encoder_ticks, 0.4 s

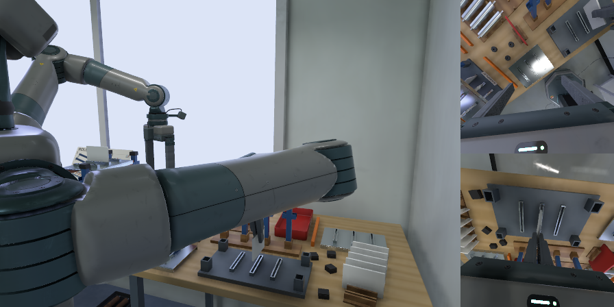R joints 93 10 -102 86 -103 67 -126, 694 74 917, 31 15 -94, -45 89 -1, 4. L joints -28 133 31 117 -58 70 -137, 498 344 1102, 0 0 -100, 0 -100 0, 128. Torso joints 691. Base. Camera 38 -585 1342, 63 76 -17, 77 -63 0
3109,2156,890,3029,878,2809,619,4,1726,3557,2400,3380,1386,2847,493,128,691,0,0,2048

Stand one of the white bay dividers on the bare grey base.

3087,2154,882,3024,862,2784,595,0,1727,3557,2400,3380,1386,2847,493,128,692,0,0,2048
